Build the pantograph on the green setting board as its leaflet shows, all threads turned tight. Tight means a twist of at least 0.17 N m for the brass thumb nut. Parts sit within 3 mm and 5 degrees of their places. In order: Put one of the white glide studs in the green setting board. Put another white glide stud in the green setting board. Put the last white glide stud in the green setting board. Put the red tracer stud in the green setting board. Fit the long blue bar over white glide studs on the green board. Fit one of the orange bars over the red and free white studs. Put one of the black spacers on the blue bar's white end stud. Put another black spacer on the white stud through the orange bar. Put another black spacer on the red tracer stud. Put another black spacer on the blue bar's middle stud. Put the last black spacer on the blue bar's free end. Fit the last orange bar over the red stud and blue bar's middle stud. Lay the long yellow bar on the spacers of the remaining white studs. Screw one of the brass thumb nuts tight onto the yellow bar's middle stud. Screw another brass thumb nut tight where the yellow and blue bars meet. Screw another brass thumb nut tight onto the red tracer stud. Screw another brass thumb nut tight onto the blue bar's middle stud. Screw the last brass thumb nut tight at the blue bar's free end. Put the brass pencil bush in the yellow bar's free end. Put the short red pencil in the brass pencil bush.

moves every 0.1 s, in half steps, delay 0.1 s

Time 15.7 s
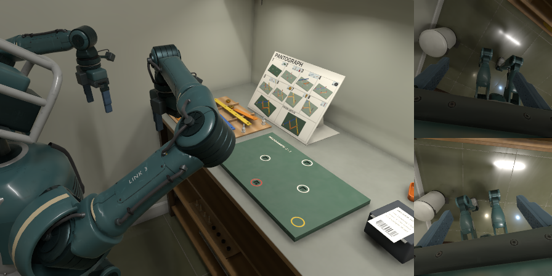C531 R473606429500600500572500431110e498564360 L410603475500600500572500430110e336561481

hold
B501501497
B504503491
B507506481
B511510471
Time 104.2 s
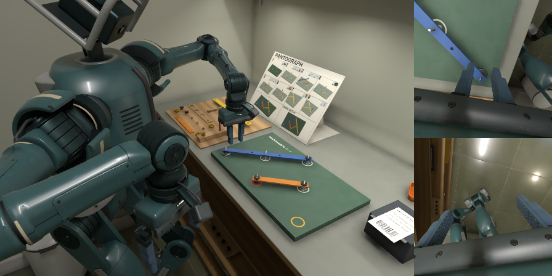C531 R483612344500600501443500418110e422566300 L521641481501600499411500455030e498576549

L461496621502454502500
L471498623500456502500
L467498622500456502500
L457498621502456500500
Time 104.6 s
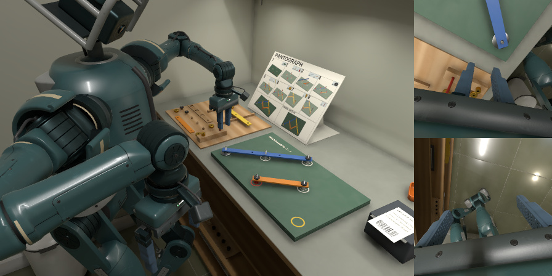C531 R483612344500600501443500418110e422566300 L511640511500600500434499425030e460575566

L446500613502458500500e359498506
L436502610502458500500e355500494
L428502600502458500500e362498478
L422504597502456500500e368496465
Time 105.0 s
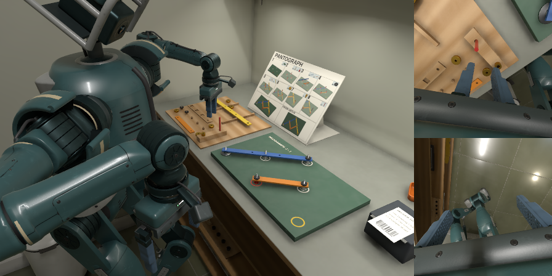C531 R483612344500600501443500418110e422566300 L499640532500600500458500409030e436575566

L429508602500454500500e389498460
L440510610500456500500e417498461
L446510613502458502500e440500470
L446512613502456500500
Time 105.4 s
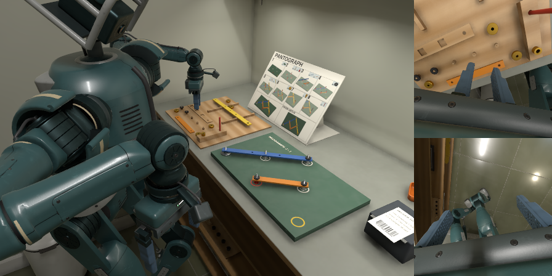C531 R483612344500600501443500418110e422566300 L484641556500600501490501400030e412574557

L448518613502458500500
L453526610502462500500e484508487
L462542585500470500500
L473554555500478500500
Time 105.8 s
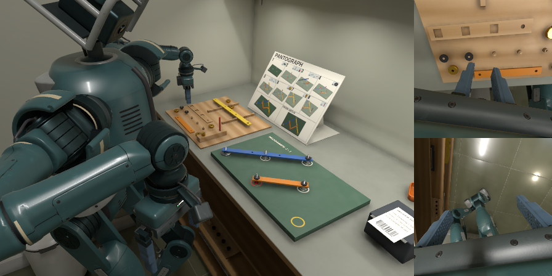C531 R483612344500600501443500418110e422566300 L473646580499600501521501402030e404575553

L488550524502490500500
L497540508
L502520500
hold
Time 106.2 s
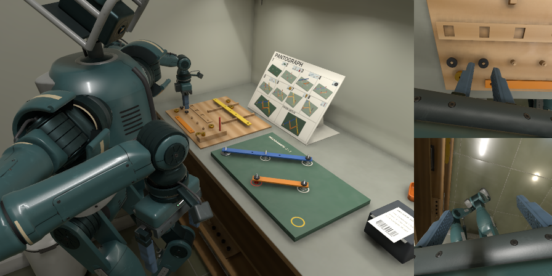C531 R483612344500600501443500418110e422566300 L470656585499600501527501404030e405578553

hold
L502516498
L502532500
L502530500e513496508
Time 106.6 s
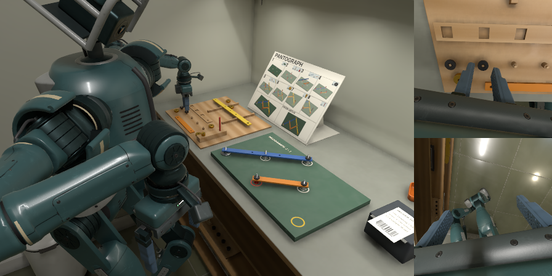C531 R483612344500600501443500418110e422566300 L470659585499600501527502404030e406579554

L500520500e511484508
hold
hold
hold
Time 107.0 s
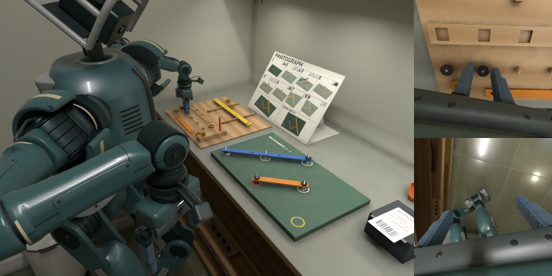C531 R483612344500600501443500418110e422566300 L470662585499600501527502404030e408578555

hold
L500500500500500500470
hold
hold
hold
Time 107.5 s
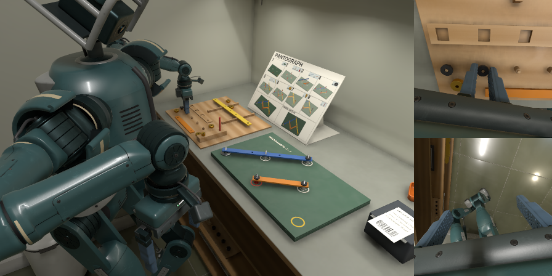C531 R483612344500600501443500418110e422566300 L470662585499600501527502404019e408578555

L500496500
L500476500
L503450496
L516432476500508500500
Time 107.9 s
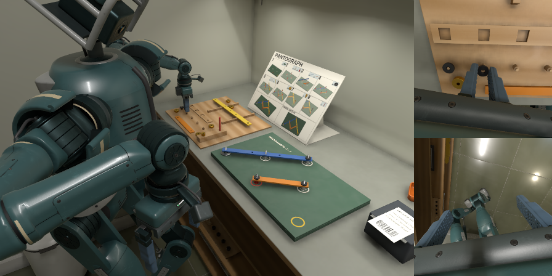C531 R483612344500600501443500418110e422566300 L470658585499600502527502404019e407577555

L536428453500516500500e502476500
L553438429500526502500e519484511
L569454409498532502500e535492520
L578468399498536500500e552498528
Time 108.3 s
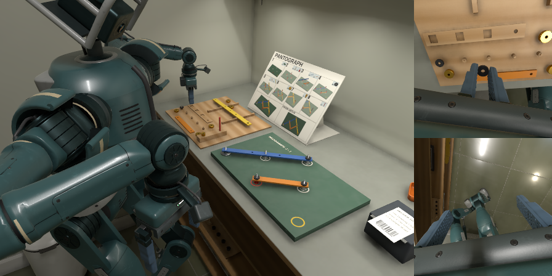C531 R483612344500600500443500418110e422566300 L482643570499600502510502400019e410571556

L579476395500538500500e566506532
L581482397500538500500e586506536
L579490397498538500500
L579492397498540500500
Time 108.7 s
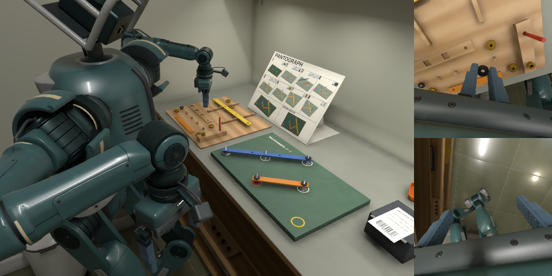C531 R483612344500600501443500418110e422566300 L498640550499600502484502401019e422572562

L579496395498540500500
L581500395500538500500
L581500397500538500500
L581502395498540500500
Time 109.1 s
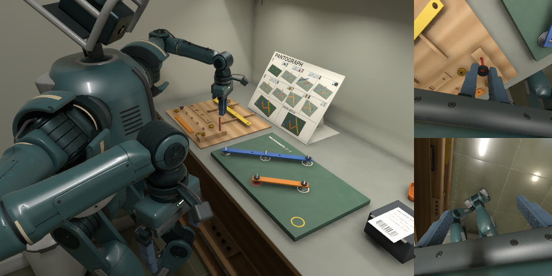C531 R483612344500600500443500418110e422566300 L516639526499600501456501410019e449573567

L581504397498540498500
L581506397498538498500e632510456
L581506397500538498500e626504443
L581508397500538498500e618506431
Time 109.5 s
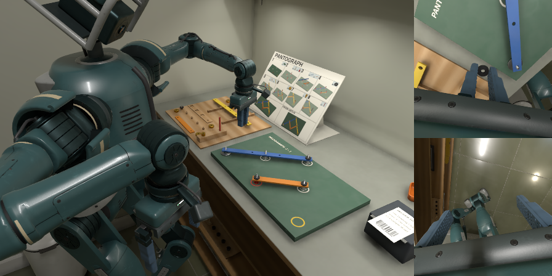C531 R483612344500600500443500418110e422566300 L533640503499600500431500427019e480577560

L578514401498536498500e602508427
L565526419498528498500
L545536442500520498500
L525540469
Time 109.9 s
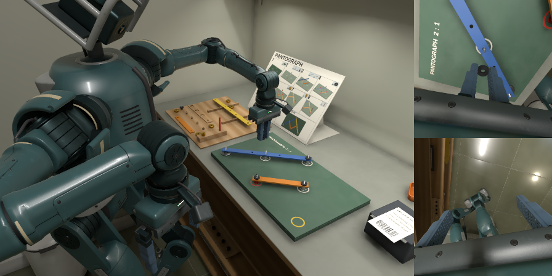C531 R483612344500600501443500418110e422566300 L549645484500600500416500446019e503578545

L509538493500504500500
L502524502
hold
hold
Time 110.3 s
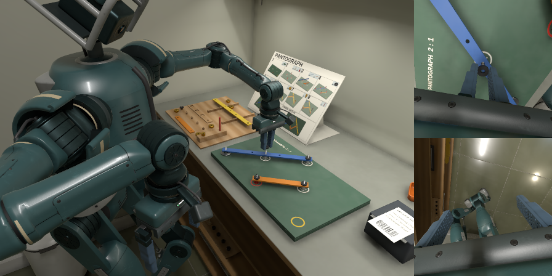C531 R483612344500600500443500418110e422566300 L551651481500600500414500449019e507581541

hold
L500502500
L500506500
L500510500
L500510500
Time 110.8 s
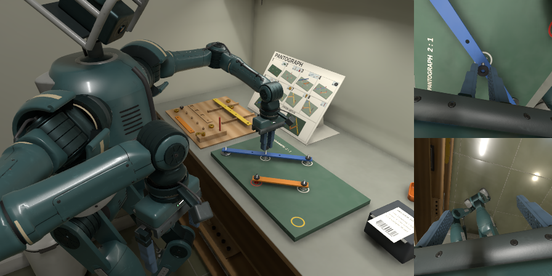C531 R483612344500600501443500418110e422566300 L551652481500600500414500449019e507582540

L498510500
L498510500
L500510500
L500510502
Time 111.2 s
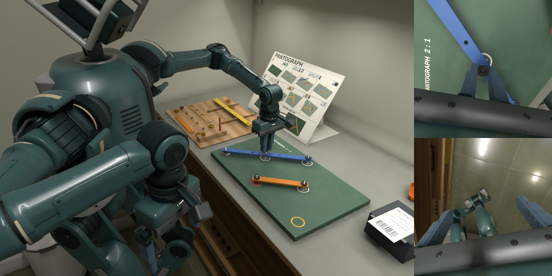C531 R483612344500600501443500418110e422566300 L550654481500600500414500449019e507582540

L500510502
L500510500
L502510500
L502510500
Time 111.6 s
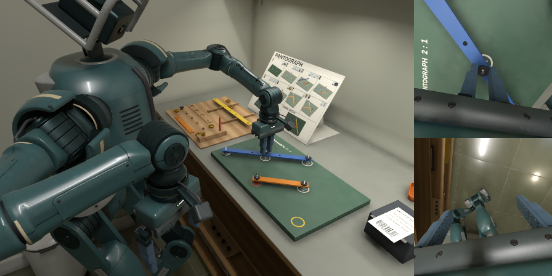C531 R483612344500600501443500418110e422566300 L550657481500600500414500449019e507583540

L500508500
hold
hold
hold
L500500500500500500511
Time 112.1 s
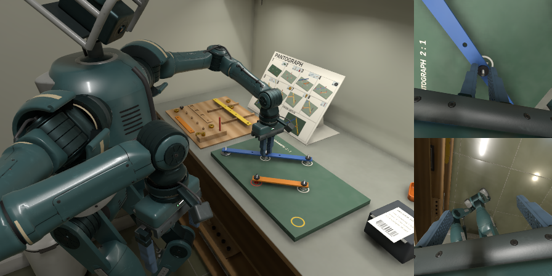C531 R483612344500600501443500418110e422566300 L551658481500600500414500449019e507584540

hold
hold
hold
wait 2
L500474500
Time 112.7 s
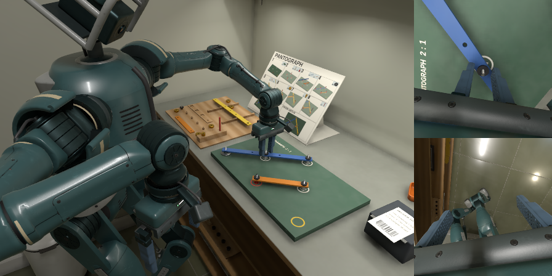C531 R483612344500600501443500418110e422566300 L551658481500600500414500449030e507584540

L495450505500498500500
L475442531500488500500
L452448561500476500500
L436460587500468500500
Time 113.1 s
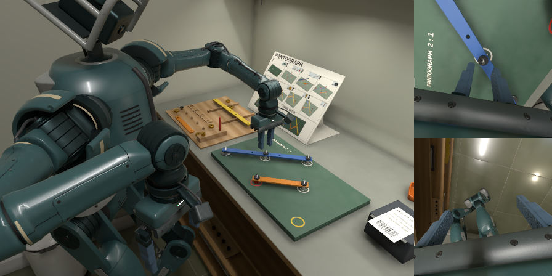C531 R483612344500600501443500418110e422566300 L548649484500600500416500446030e504581544

L426474598500464502500
L423482601500460502500
L421488603500460500500
L421492605500458500500
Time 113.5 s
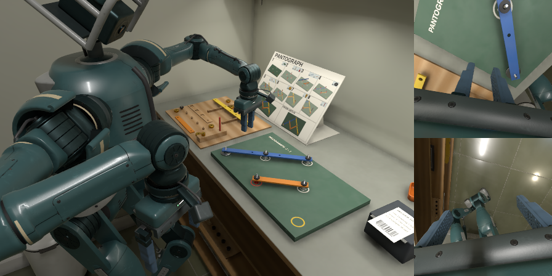C531 R483612344500600501443500418110e422566300 L533642505500600500433500425030e482577559

L421494605500458502500
L421494603500458502500e365488520
L423496603500458502500e366494505
L423500603500458502500e374494492
